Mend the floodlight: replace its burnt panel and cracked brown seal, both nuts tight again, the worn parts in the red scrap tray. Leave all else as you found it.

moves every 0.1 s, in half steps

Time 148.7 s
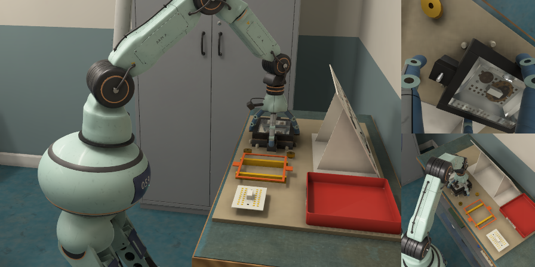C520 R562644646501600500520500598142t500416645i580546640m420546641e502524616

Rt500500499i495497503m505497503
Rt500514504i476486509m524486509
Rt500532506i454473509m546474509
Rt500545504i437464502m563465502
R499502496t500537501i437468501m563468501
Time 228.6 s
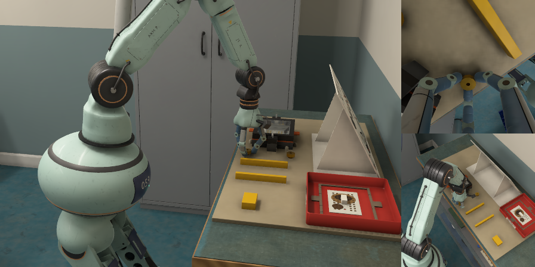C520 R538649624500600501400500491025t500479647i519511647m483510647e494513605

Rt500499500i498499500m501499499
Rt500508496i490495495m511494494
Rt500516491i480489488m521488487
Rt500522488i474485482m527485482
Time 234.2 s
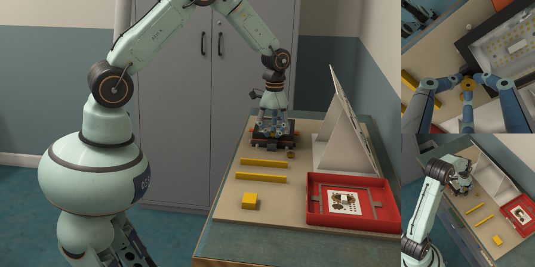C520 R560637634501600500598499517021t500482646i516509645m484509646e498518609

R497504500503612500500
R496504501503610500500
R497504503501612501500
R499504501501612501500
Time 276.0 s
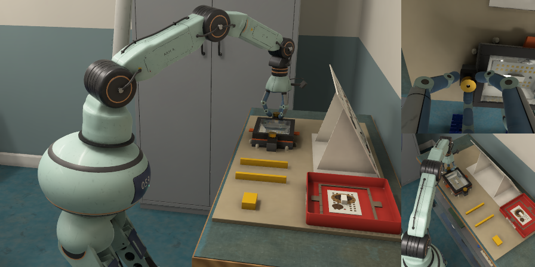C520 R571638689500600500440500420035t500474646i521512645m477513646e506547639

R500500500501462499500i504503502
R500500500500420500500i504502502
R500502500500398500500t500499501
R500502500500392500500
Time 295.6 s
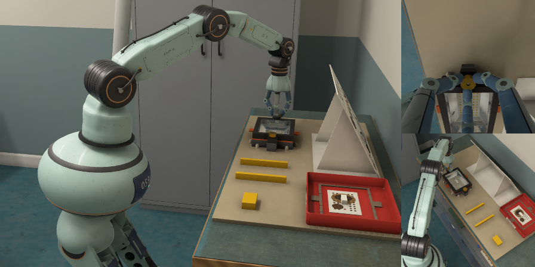C520 R571637689500600500566500425021t500482646i516509646m483509646e506547639

R501498499500610500500
R501498499500610500500
R501498499500608500500i476487484m525487485
R501498499500610500500
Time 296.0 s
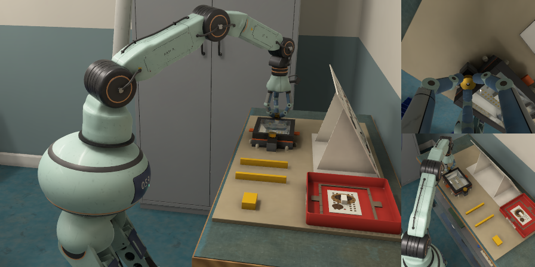C520 R571637689500600500490500400021t500482646i515509646m483509646e506547639

R501498499500608500500t500518491i479488487m521488487
R499500499500574500500t500508497i491495496m509494496
Rt500499500i501500500m499500500
R500500500500504500500t500497500i502502500m498501500
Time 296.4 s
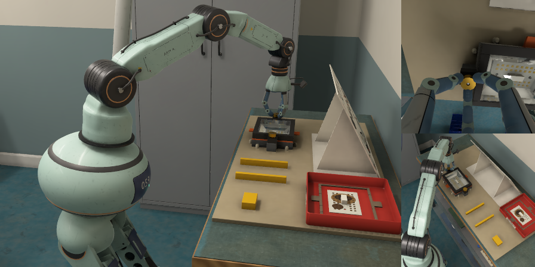C520 R571637689500600500441500419023t500481647i517509646m482510646e506547638

R500500500t500496500i503502500m496502500
Rt500493500i505504500m495503500
Ri505503500
Rt500497500m498501500
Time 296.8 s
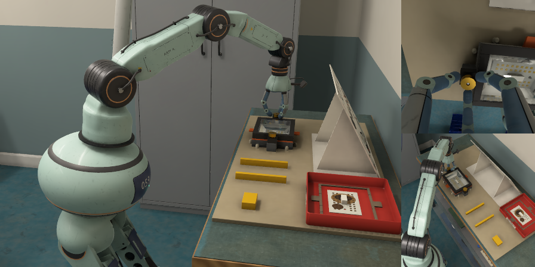C520 R571637689500600500441500419035t500474647i521513646m477513646e506547638

R500500500500498500500m500501500
R500500500500464500500
R500500500500420500500
R500500500500394500500
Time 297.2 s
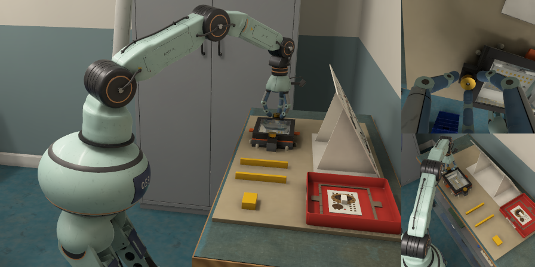C520 R571637689500600500467500406037t500474647i523513646m477513646e506547639

R500500500500390497500
R500500500500388497500
R500500500500390500500
R500500500499390501500
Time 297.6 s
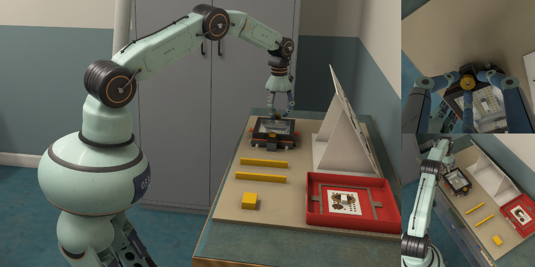C520 R571637689500600500547500412037t500474647i523513646m477513646e506546638

R500500500499390499500
R500500500499388499500
R500498500500390500500
R500500500500390500500
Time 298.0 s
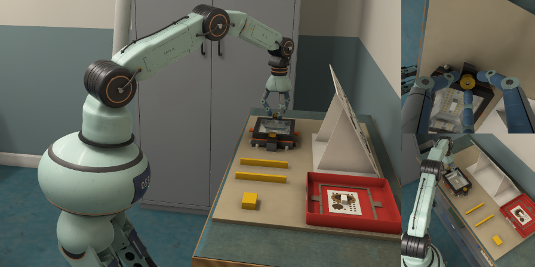C520 R571637689500600500597500475037t500474647i523513646m477513646e506546638

R501500499500390500500
R500500500499390499500
R500500500499388499500
R500500500500388500500
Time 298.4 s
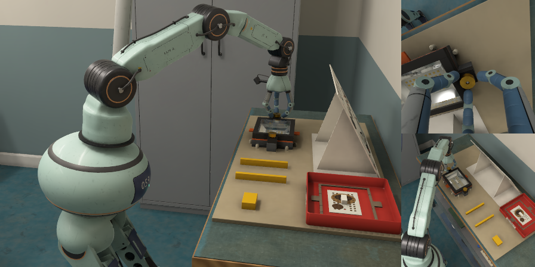C520 R571637689501600500583499555037t500474647i523513646m477513646e506546638

R500500500500392500500t500504500i498498500m503498500
R500500500499390499500t500506500i496498500m504498500
R500500500499392499500i496498500m504498500
R500500500500428500500t500506500i496498500m504498500
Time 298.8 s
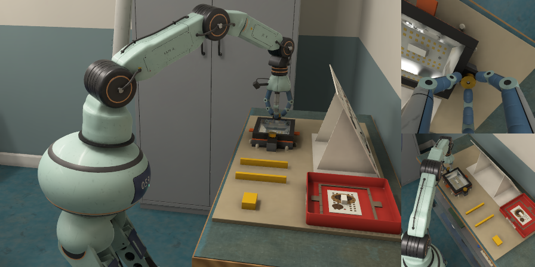C520 R571637689500600500516500599029t500479647i520512646m480512646e506546638

R500500500500472500500t500506500i496498500m504497500
Rt500500499i496498500m504497500
Ri501500500m504497500
R500500500500504500500t500507498i496497498m504498498
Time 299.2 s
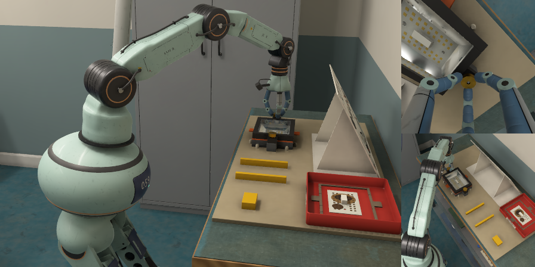C520 R571637689500600501504499600025t500479647i518511647m483509647e506546638

R500500500500538500500t500516494i485491492m513493492
R500500500500580500500t500519492i480488489m518490489
R499500501500604500500t500518491i479488488m518488489
R500500503501610501500t500520490i477487486m520487487
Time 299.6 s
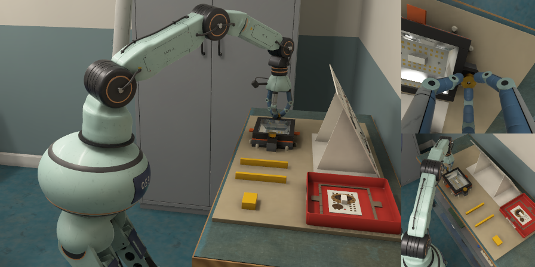C520 R571637689501600500552500586021t500482647i517510646m485510646e506546638

R501500501501610501500t500522488i475486484m522485485
R501500501501612501500t500523488i475486484m524485484
R501500501500612500500
R501498501500610500500
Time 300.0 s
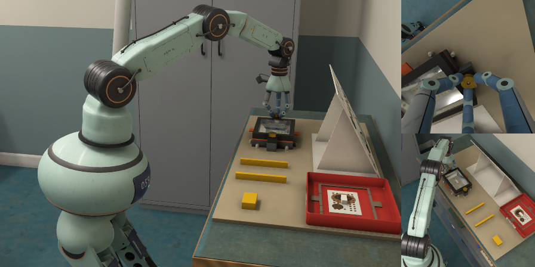C520 R571637689500600500598500520021t500482647i517510646m485509646e506547639

R501498501501612499500
R504500501501610499500
R504500501503608500500
R503498500501608501500
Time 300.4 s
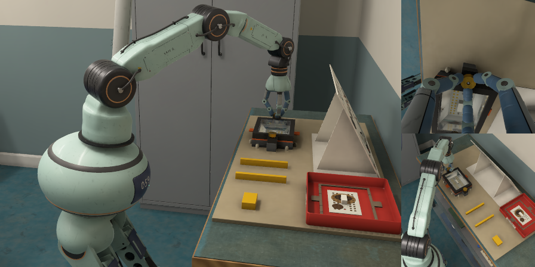C520 R571637689500600500581500442021t500482647i516510646m484509646e506546638

R503498500500612500500
R503500500500612500500
R503498500501612499500
R503498500500612500500
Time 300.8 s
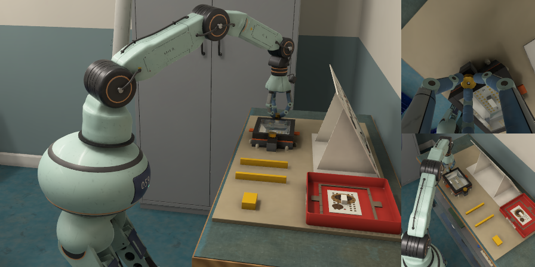C520 R571637689500600500511500401021t500482647i517510646m485509646e506546638

R503500500500612500500
R504500499500610500500
R504498499500576500500
R503498497500530500500i472489483m521480484
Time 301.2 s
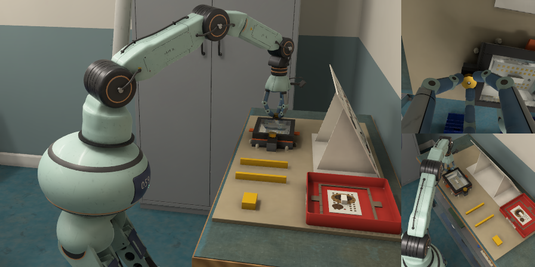C520 R571637689500600500443500418021t500483647i519507646m488513646e506547639

hold
Ri470492483m518478484
Rt500519490i474492486m516481487
Rt500508497i488497496m507492496
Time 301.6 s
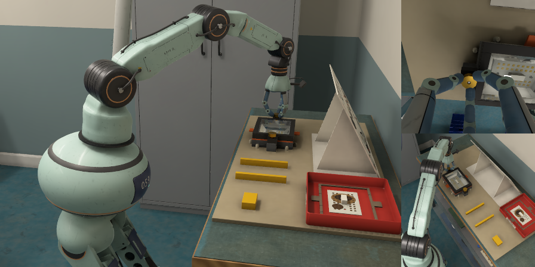C520 R571637689500600500441500419021t500482647i519507646m487512646e506546639

Rt500499500i501500500m500501500
Rt500497500i502501500m498502500
R503500497t500496500i504502500m496502500
Rt500492499i506506500m492502500
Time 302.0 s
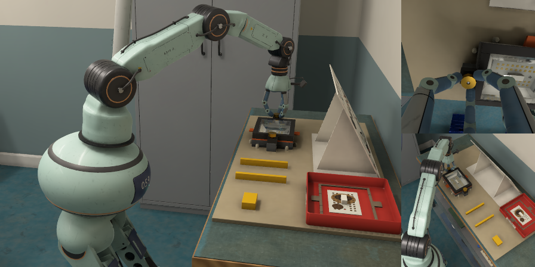C520 R571637689500600500441500419028t500479647i522508647m485515646e506546638

Ri502505500m491501500
Rt500496499m494499500
Rt500497500i501503500m495500500
R500488500t500486500i512508500m487506500
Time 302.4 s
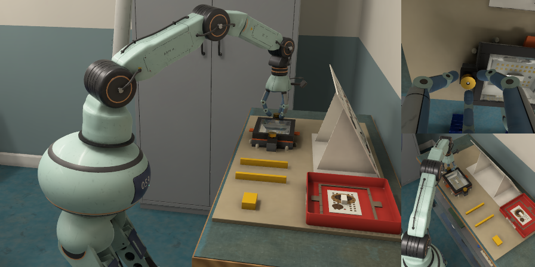C520 R571637689500600500441500419040t500472646i524513647m477514646e506547638

R500470500t500475500i522514500m477512500
R494442497506486489500t500469500i527517500m472516500
R490420493513470476500
R479402484517450460500
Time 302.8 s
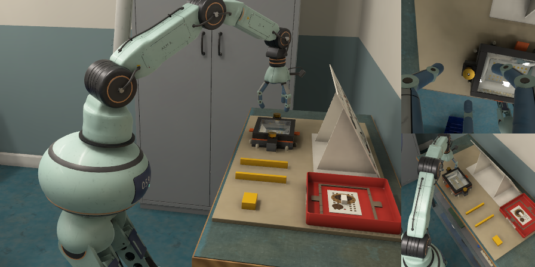C520 R571626689509599505450509414101t500440647i550529647m450529647e501534634

R469404477518436450500
R467408476515438448500
R469416477510448450500i501500500
R476438484504464465500
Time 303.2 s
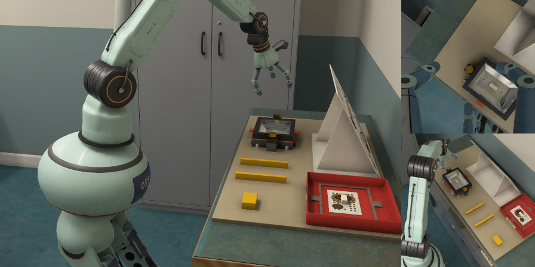C520 R565605684538589526499529404109t500437647i554532647m446532646e483509619

R484458490501480479500
R494480494500492492500
hold
hold
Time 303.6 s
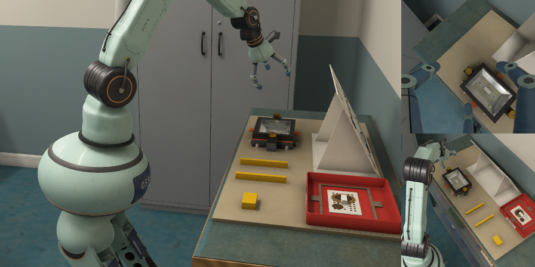C520 R563599683544585531511529405110t500437647i554531647m446532646e478504614

hold
R500500500
hold
hold
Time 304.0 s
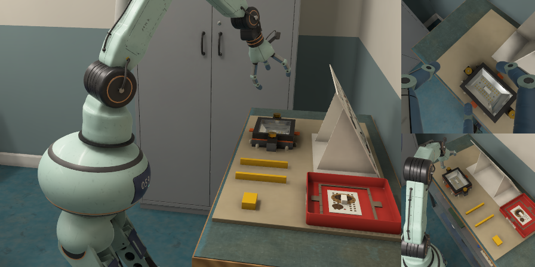C520 R563600683543585531511529405110t500437647i554531647m446532646e478504614

hold
hold
hold
hold
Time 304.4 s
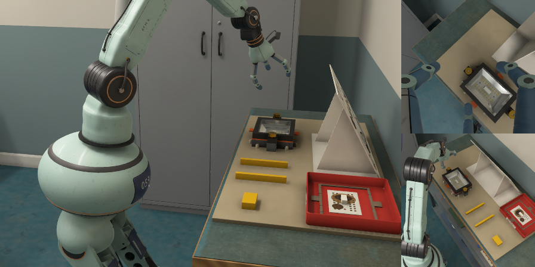C520 R563600683543585531511529405110t500437647i554531647m446532646e478504614

done
